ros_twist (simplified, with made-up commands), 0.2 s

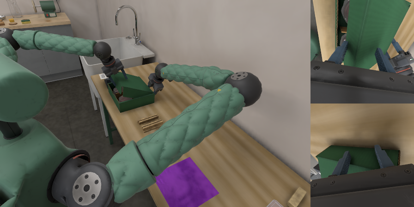R 805 -59 46, 18 42 -89, -53 -72 -45, 59. L 676 85 152, 29 -22 -93, 74 -57 36, 67. Base. Camera -87 -479 702, 73 31 -61, 42 -91 3

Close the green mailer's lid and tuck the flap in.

right_twist: {linear: {x: -0.002, y: 0.003, z: 0.002}, angular: {x: 0.00, y: 0.00, z: 0.00}}
right_gripper: {position: 0.060}
left_twist: {linear: {x: -0.020, y: 0.015, z: -0.060}, angular: {x: -0.21, y: -0.24, z: 0.00}}
left_gripper: {position: 0.067}
cmd_vel: {linear: {x: 0.000, y: 0.000}, angular: {z: 0.00}}
